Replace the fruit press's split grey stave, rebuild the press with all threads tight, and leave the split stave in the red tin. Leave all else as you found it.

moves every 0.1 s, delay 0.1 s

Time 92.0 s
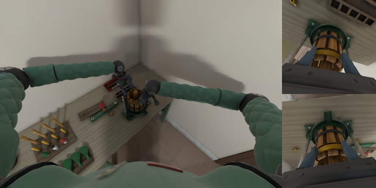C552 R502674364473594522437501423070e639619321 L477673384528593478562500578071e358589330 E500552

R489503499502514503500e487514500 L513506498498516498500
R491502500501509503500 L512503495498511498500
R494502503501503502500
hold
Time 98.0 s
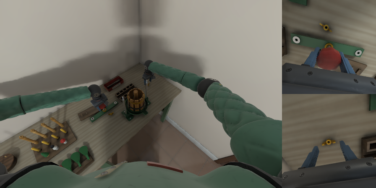C552 R516707440500600500428500430062e594618345 L423701363500600500428500430054e331601289 E500552

hold
L501498499
L501491499
L501481499
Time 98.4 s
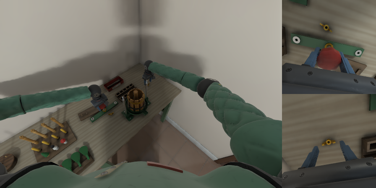C552 R516708440500600500428500430062e594618345 L423702363500600500429500430053e331600289 E500552

L501464500
L501451500
L502441499501501500500
L502439499e494479503
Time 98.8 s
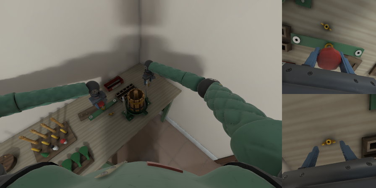C552 R517708440500600500428500430062e595618344 L423690363500600499429499430053e329596287 E500552

L502439500501500500500e494478503
L502441500e496481503
L501440500e496482502
L502441500e497482504
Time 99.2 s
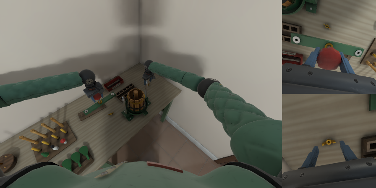C552 R516707440500600500428500430062e595618344 L423667363500600499429499430053e325586287 E500552

L504440500e499483506
L508440501e502485510
L516445502e508490518
L526448504e512492526
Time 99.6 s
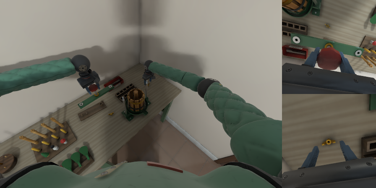C552 R517707440500600500428500430062e595618344 L424644363500600499429499430053e324579288 E500552

L537456507e520497536
L546467509e527502543
L552480510e534508547
L554488510e538510547
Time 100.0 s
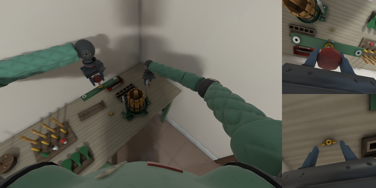C552 R517707440500600500428500430062e595618345 L437627366500600500429500430053e330577301 E500552

L554495509e539512544
L554499508e541512542
L552501508e542512539
L551501508e542512536
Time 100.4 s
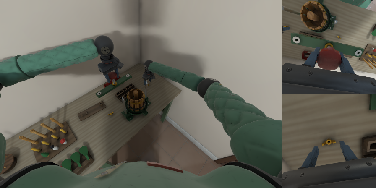C552 R516708439500600500428500430062e594618344 L459627371500600500429500430053e345581318 E500552

L544500507e539510530
L538500506e534508525
L530499505e529506520
L525498503e524505516
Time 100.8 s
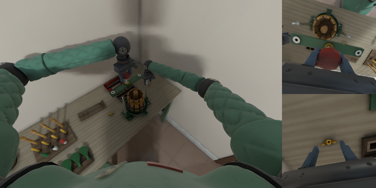C552 R516708439500600500428500430062e594618344 L478629375500600500429500430053e360585331 E500552

L517496502e518503511
L512496500e513503508
L505496500e506501504
Le505501503
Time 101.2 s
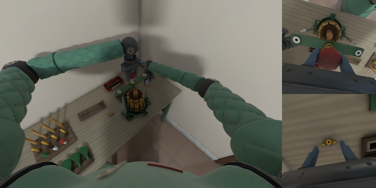C552 R516707439500600500428500430062e594618344 L486630376500600500429500430053e367586336 E500552

hold
hold
hold
L505495495
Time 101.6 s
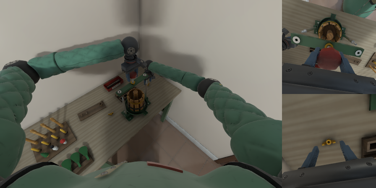C552 R516707439500600500428500430062e594618344 L486630376500600500429500430053e368586336 E500552

L509495490
L511497489
L509500490
L506504494
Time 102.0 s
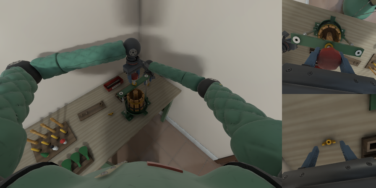C552 R516707439500600500428500430062e594617344 L489631373500600500429500430053e369587337 E500552

L502507497
L500509498
L500510498
L501510499
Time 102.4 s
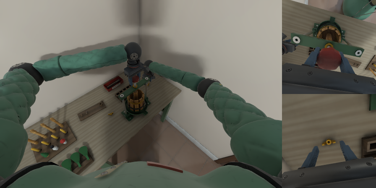C552 R516707439500600500428500430062e594618344 L490636372500600500429500430053e370590337 E500552

L501509499e503505500
L501509498e503504500
L501508498500501500500e503505500
L500503499500502500500e502504500
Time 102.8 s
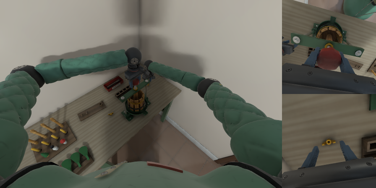C552 R516708439500600500428500430062e594618344 L490642372500600500428500430053e370592336 E500552

L500498499500502500500e503502501
L501498498500502500500e504501502
L501498498e503501502
Le504501502
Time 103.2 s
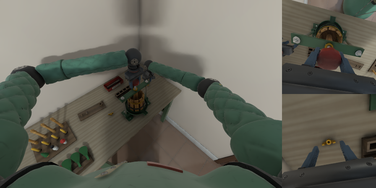C552 R516707439500600500428500430062e594618344 L490642373500600500428500431053e370593336 E500552

hold
L501501498500502500515
L501501498500500500500
L501498498
L501484499500500500500
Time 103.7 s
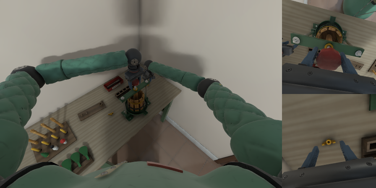C552 R516707440500600500428500430062e594618344 L490643373500600500428500431068e370593336 E500552

L500469499
L498458499e501481507
L495457497500501500500e498479505
L485469493500502501500
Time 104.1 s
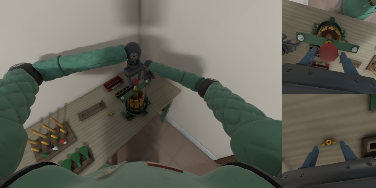C552 R516707439500600500428500430062e594618344 L490632373500600500428500431068e369588337 E500552

L474488490500502500500
L462509487500503500500
L453523485500504500497
L450531484500506500500
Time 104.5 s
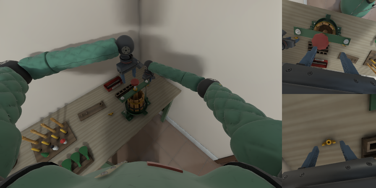C552 R515708440500600500428500430062e593618344 L479627369500600500426500433068e360584331 E500552

L451533484500506500500e462505462
L454535485500506501500e465503463
L457538486500506501500e470505464
L460543487500506500500e473507464
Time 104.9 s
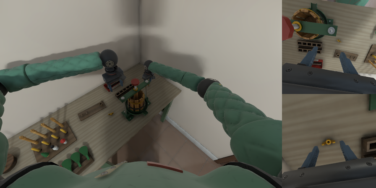C552 R516707440500600500428500430062e594618345 L459641363500600500420500440065e343586314 E500552

L464547488500506500497e479509468
L470551489500506500500e487512475
L475555491500506500500e492513481
L483557494500506500500
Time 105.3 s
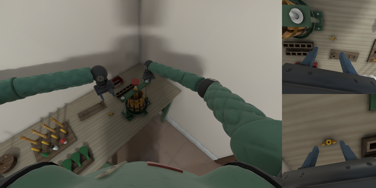C552 R516707440500600500428500430062e594618345 L443661358500600500415500447062e333589299 E500552

L491557497501505501500
L497553498501504501500
L499549498500504500500
L500542498500504500500e510517504
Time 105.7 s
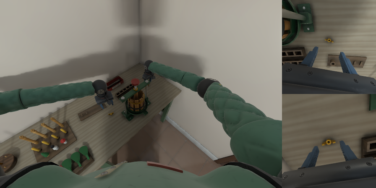C552 R516707440500600500428500430062e594618345 L438686357500600500411500454062e333597295 E500552

L501535499501503500497e510514506
L501529499
L501522499500501500500
L500514499
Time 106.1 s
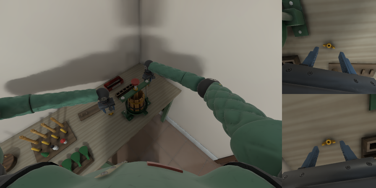C552 R516707440500600500428500430062e594618345 L438701356500600500409500458059e336603295 E500552

L501508499
L501504499
hold
hold
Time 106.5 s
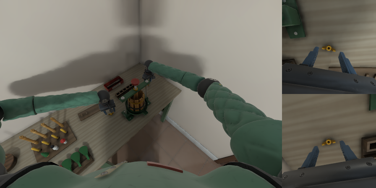C552 R516707440500600500428500430062e594618345 L437707356500600500409500458059e337606296 E500552

hold
R501506499500500500497 L501505499
R502513499500500500495e482504502 L500513500500501500497
R502517499e481505502 L500517500
R502515500500500500497 L500516500
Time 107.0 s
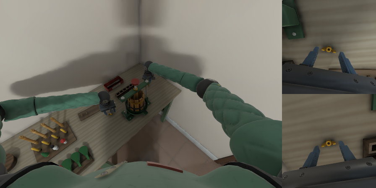C552 R516711440500600500428500430057e593619345 L437711357500600500409500459059e338607296 E500552

R501510499 L501510499
R500502499501500501476 L501502498501500500474
L501498499
R501498499500500500500
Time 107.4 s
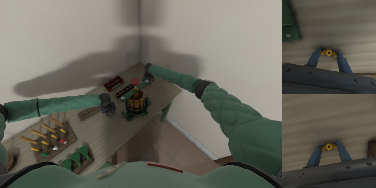C552 R516715440500600500428500430043e591620344 L437716356500600500409500459043e339609295 E500552

R501498499
R501497499 L501497499
R501488499 L501490499
R501475499 L501479499
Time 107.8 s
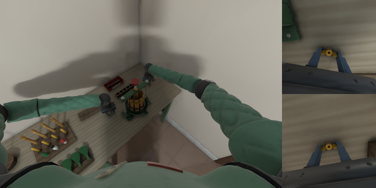C552 R517715440500600500428500430043e591620344 L437715357500600500409500459043e339609296 E500552

R501458499 L501462499500498500500e495485504
R501447498 L500449498500496500500e492478504
R500440499 L501440499500494501500
R501438499e507476510 L501438499499493501500
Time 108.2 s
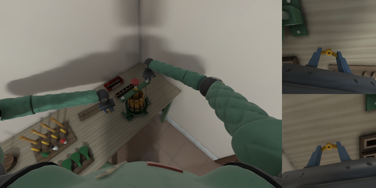C552 R516700440500600500428500430043e598614345 L437701356500600501410501457043e335602295 E500552

R500437498e506475510 L501437500499493500500
R501439497e506476509 L501438499500492500500
R499441493e506479507 L505438499500492500500
R499442486e507480506 L511440499500492500500
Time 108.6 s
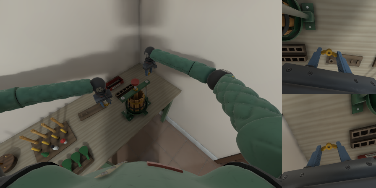C552 R516674440500600500428500430043e605604348 L437675357500600500415500447043e331593294 E500552

R497444476 L520442498500492500500
R495450465 L529447497500492500500
R494465455 L537462496499493500500
R492477449 L542476497499495500500e528505536
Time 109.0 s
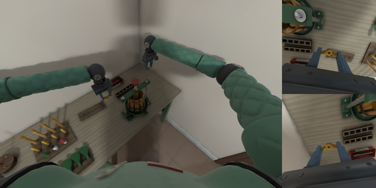C552 R515651430500600501428501430043e613596348 L445651356500600501422501437043e332587300 E500552

R492487448 L541486497500496500500
R492491451e509504494 L536491497500496500500
R492494457e507503495 L530494497500497500500
R493495463 L524495497
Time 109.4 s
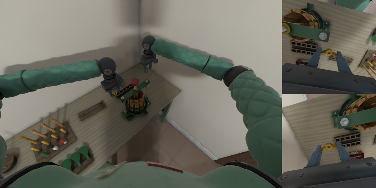C552 R511644410500600501428501430043e620597345 L461644355500600500427500432043e342589313 E500552

R495497470 L516496497500499500500
R497497476 L510497498
R498497483 L506498499
R499498489
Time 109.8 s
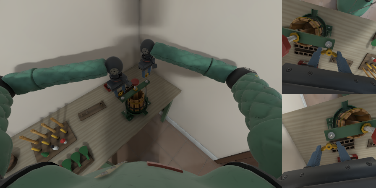C552 R509643397500600500428500430043e623598343 L468643355500600500428500431043e348591318 E500552

R500499494
hold
hold
hold
R503504497 L503504496501500500500
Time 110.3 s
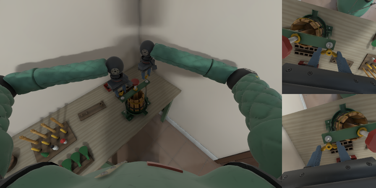C552 R509643394500600500428500430043e623599342 L469643355500600500428500431043e348591319 E500552

R506509495499500499500 L506509494502500500500
R506511495 L505510494
R503509498500500500500 L503508497
R501509499 L501508499
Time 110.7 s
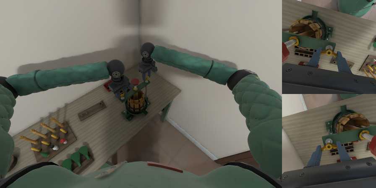C552 R510646393501600499428500430043e624600341 L470646354500600501428501431043e349594319 E500552

R501508499500500500517 L500508499500500500517
R501505499 L501505498
R501501499 L501502499
L501499499
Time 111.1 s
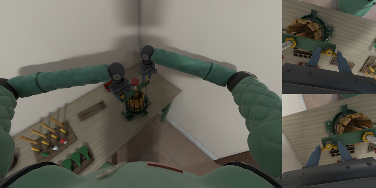C552 R510650393501600499428500430059e624602341 L470649354500600501428501431055e349595318 E500552

R499498499 L500498500
R494495504501500501500 L495496505
R490493510501500501480 L490495510499500501480
R489493510 L489494511
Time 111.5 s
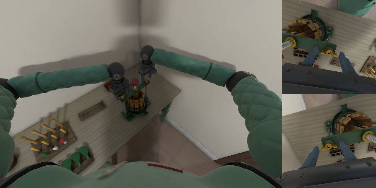C552 R509650393501600499428500430060e623602341 L470649354500600501428501431060e348595318 E500552

R492495507500500500460 L493495508499500500460
R498497504500500500460 L498496504500500500460
R502498502501500500467 L502497502500500500476
R503498500
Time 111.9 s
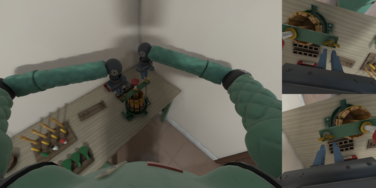C552 R506648398500600500428500430014e620601343 L466648358500600500428500431003e348593317 E500552

hold
hold
hold
hold
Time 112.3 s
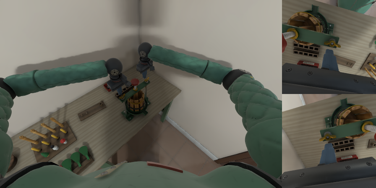C552 R506648398500600500428500430000e620601343 L466647359500600500428500431000e347593317 E500552

hold
R507499502 L507499502
R514498504 L514499504e513501513
R520499502 L520499501
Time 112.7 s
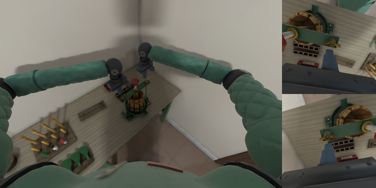C552 R507648398500600500428501430000e620601343 L467648359500600500428500431000e348593318 E500552

R522499496e513497494 L522498495
R520499487e515498492 L520499486
R515498479e514501491 L515499478
R505498471e508504493 L505499471
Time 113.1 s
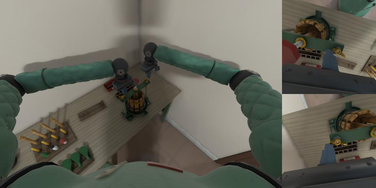C552 R514648397500600500428500430000e627599339 L474648358499600500428499431000e354594323 E500552

R493498469 L493499470
R479499478499499500500 L480499479
R470499490 L471499490
R470499507 L471499507500499500500
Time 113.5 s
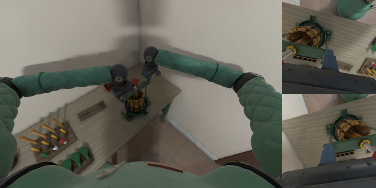C552 R512648387500600500428500430000e628601338 L472648348500600500428500431000e349595319 E500552

R477499520 L476500520
R491500528 L491500529
R507499529 L506499530e513498515
R523499521 L523498521
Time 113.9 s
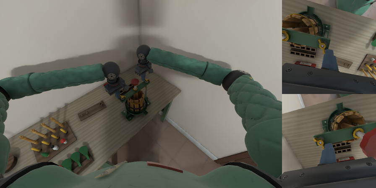C552 R504648392500600500429500430000e619602344 L464648353500600500428500430000e345593315 E500552

R532498509 L531498509
R531498492e522496489 L531498491
R523498478 L524498478
R509498470 L510498469
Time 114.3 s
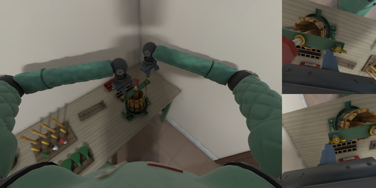C552 R514648398500600500429500430000e626600339 L474648359499600500429499430000e354595322 E500552

R495499468 L495499468
R479499476 L480499477
R470499488 L471500488e476492481
R469499505 L469500505
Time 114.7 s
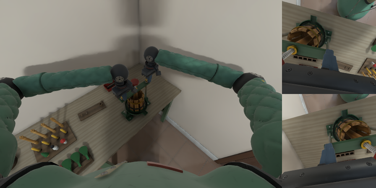C552 R513648387500600500429500430000e628601338 L473648348500600501428500430000e350596319 E500552

R476499519 L475500519
R490499527 L490499528
R505499529 L505499530
R521499522e506493500 L521498523
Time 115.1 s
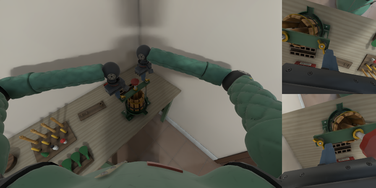C552 R504648393500600500429500430000e620602344 L464648354500600500429500430000e345592315 E500552

R530499510 L530498511
R531498494 L531498494
R526498480 L526498479e517507512
R511498471 L511498470e504503502
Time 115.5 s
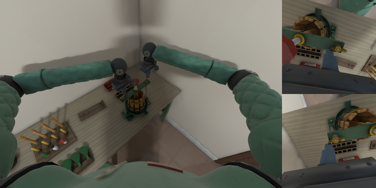C552 R514648398500600500429500430000e626599340 L473648359499600500428499430000e354595322 E500552

R496498468 L498498468
R480499475 L482499475
R471499487 L472500486
R470499503 L470500503
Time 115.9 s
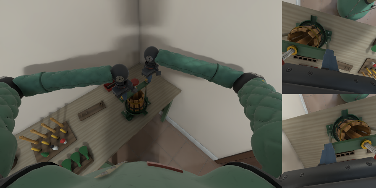C552 R513648387500600500429500430000e628601338 L473648348499600501428500430000e350596320 E500552

R475499517 L475500517
R488499526 L488499527
R503499529 L503499530
R520499523 L519499524e521501521
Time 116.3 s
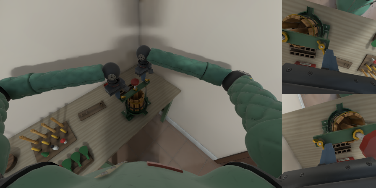C552 R504648393500600500429500430000e620602344 L464649354500600500428500430000e345593315 E500552

R530499513 L529498513
R532499497 L532498496
R526499482e522499488 L527498481
R513498471e515500491 L513498471
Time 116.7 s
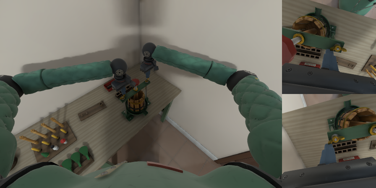C552 R513649398500600499429500430000e626601340 L473649359500600500428500430000e354595322 E500552

R499497468 L499498468
R483498473 L483499473
R472499485 L473500484
R468500501 L469500501
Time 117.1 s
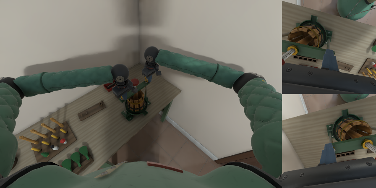C552 R513649388500600500429500430000e629601338 L473648348500600501428500430000e351596320 E500552

R473500515 L473500515e484489488
R486499526 L486500527
R500499530 L500499531
R515499524 L514498525
